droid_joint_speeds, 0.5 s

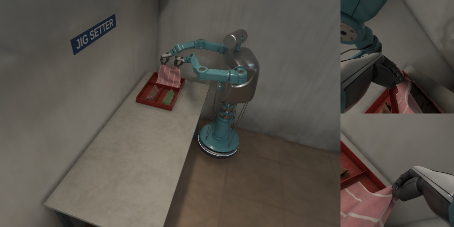R joints 88 41 -79 83 45 -66 58, 674 -260 194, 15 -2 -99, 98 -16 15, 0, tips 15 46 122, 22 57 125, 4 56 124. L joints 88 -15 -89 70 28 -60 69, 542 -235 194, 30 -18 -93, -81 47 -36, 0, tips 15 -43 122, 20 -56 125, 4 -53 124. Torso joints 295. Base. Camera 660 1740 1292, -3 -75 -66, -100 -1 6

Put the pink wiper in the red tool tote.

[-0.05, -0.16, -0.02, -0.11, -0.08, 0.01, 0.07, 1.00, 0.000, 0.000, 0.000, 0.000, 0.000, 0.000, 0.000, 0.000, 0.000, -0.03, 0.10, -0.07, 0.06, 0.01, -0.01, 0.05, 1.00, 0.000, 0.000, 0.000, 0.000, 0.000, 0.000, 0.000, 0.000, 0.000, 0.003, 0.000, 0.000, 0.000]
